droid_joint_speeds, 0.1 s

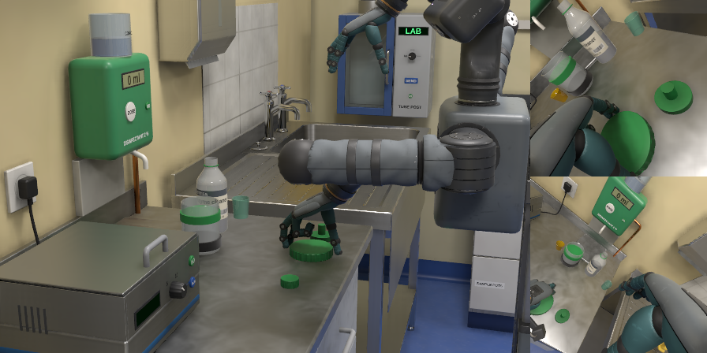R joints 17 134 32 109 -50 81 -144, 312 -222 391, 0 0 -100, 100 0 0, 96, tips 15 -12 123, 21 106 124, 4 106 125, -13 107 122, -28 104 102. L joints 89 7 -105 114 45 -84 104, 377 -76 21, 0 0 -100, -98 17 0, 96, tips 15 12 123, 23 -106 124, 6 -106 125, -10 -40 66, -22 -39 60. Torso joints 747. Camera 36 1366 568, 29 -92 -26, -96 -29 -1

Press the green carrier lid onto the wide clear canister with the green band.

[0.00, 0.01, 0.00, -0.01, 0.00, 0.01, -0.01, 0.00, 0.000, 0.000, 0.000, 0.000, 0.000, 0.000, 0.000, 0.000, 0.000, 0.000, 0.000, 0.000, 0.000, 0.000, 0.000, 0.00, 0.00, 0.00, -0.01, 0.00, 0.01, 0.00, 0.00, 0.000, 0.000, 0.000, 0.000, 0.000, 0.000, 0.000, 0.000, 0.000, 0.000, 0.000, 0.000, 0.000, 0.000, 0.000, -0.003]
